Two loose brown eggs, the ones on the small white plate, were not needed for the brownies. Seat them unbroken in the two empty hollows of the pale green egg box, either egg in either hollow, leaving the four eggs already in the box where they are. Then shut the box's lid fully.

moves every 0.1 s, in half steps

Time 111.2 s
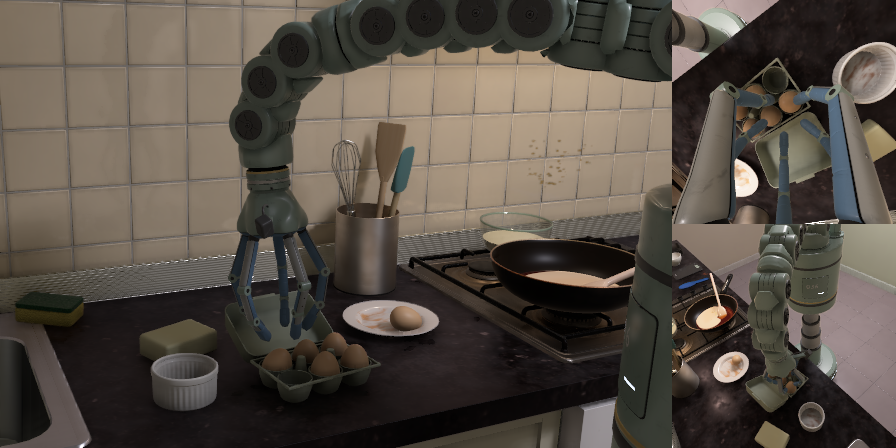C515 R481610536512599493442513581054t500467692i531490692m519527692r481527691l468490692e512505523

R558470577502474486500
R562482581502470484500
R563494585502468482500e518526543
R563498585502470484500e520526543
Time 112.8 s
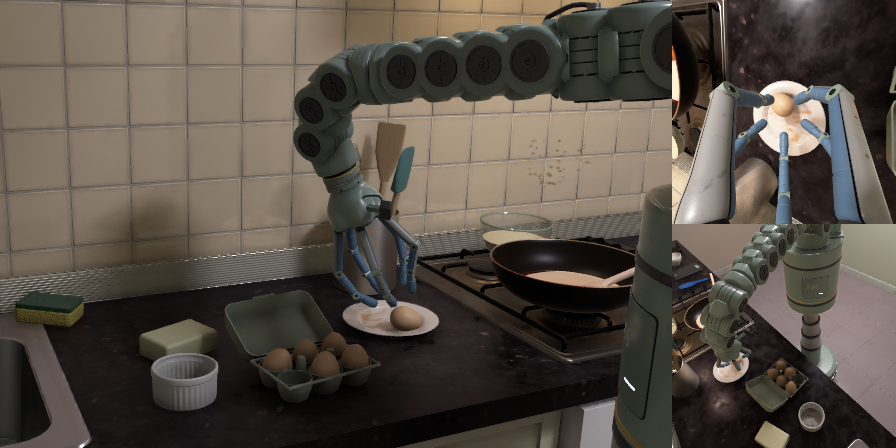C515 R522614583541591510414535537054t500467692i531490692m520527692r480527691l468490692e524521543

R502510500500494498500t500501500m500499500r500499500l501500500
R506520499501486494500
R512530498502478488500
R514532498502474486500
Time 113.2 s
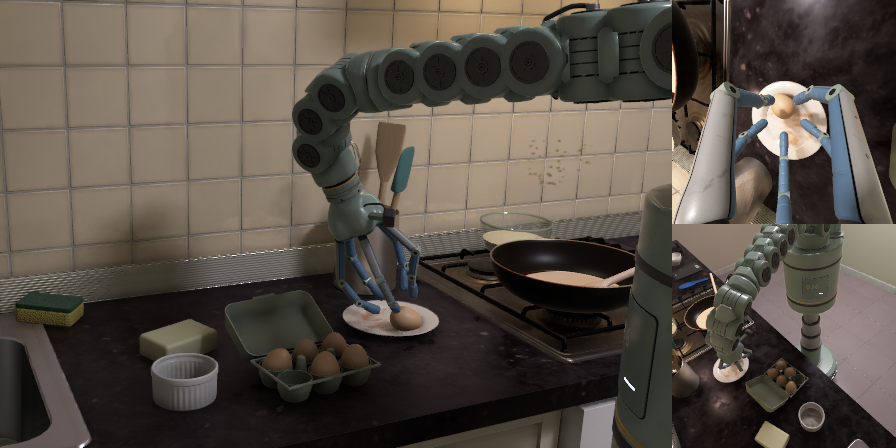C515 R523617583544589514413539530053t500468692i531490692m519527692r481526691l469490692e522524542

R514530502501480490500
R512526504501488496500
R510522503
R508516503t500503500i497501500m498497500r502498500l503501500
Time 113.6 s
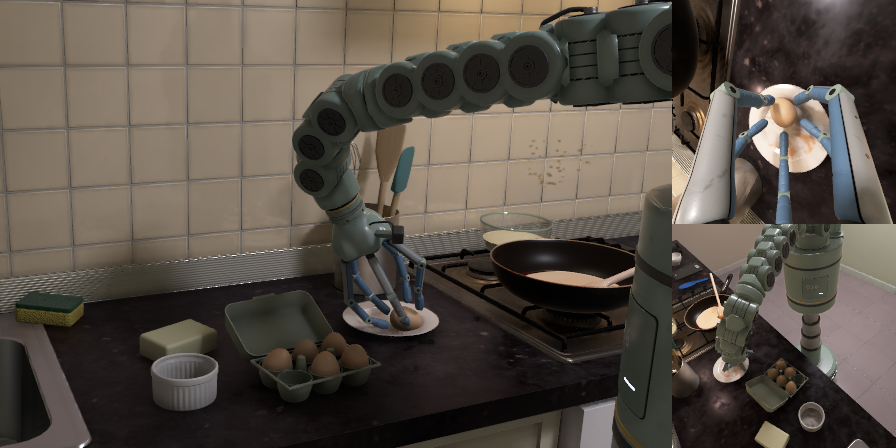C515 R526623584547586519412543521053t500468692i531490692m519527692r481526691l469490692e522527540

R506510501t500505500i495502500m497495500r503496500l505502500
R504506501t500505500i495502500m497495500r503496500l505502500
Rt500505500i495502500m497495500r503496500l505502500
Rt500505500i495502500m497495500r503496500l505502500
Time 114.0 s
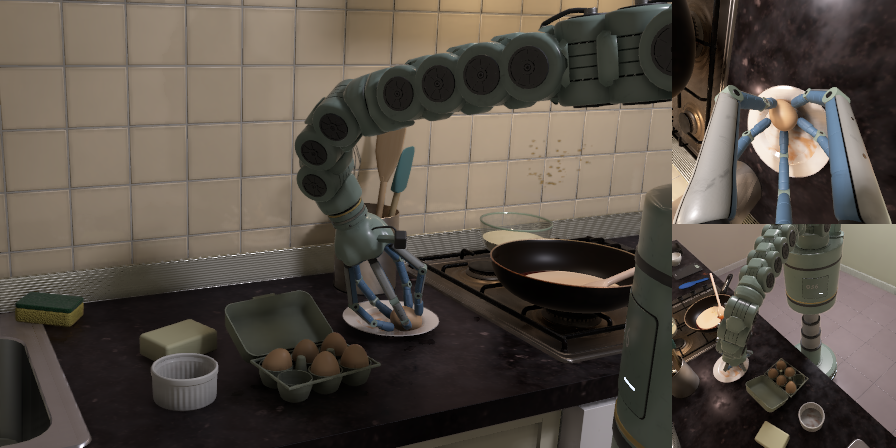C515 R527624584547586519412543521041t500473692i526492692m516522692r484523692l475492692e523528540

Rt500501500i495502500m499499500r500500499l505502500
R500500500i495502500l500500499
Rt500505499i496501499m496494498r504495499l505502498
Rt500510497i491503496m492489496r508489497l511504496
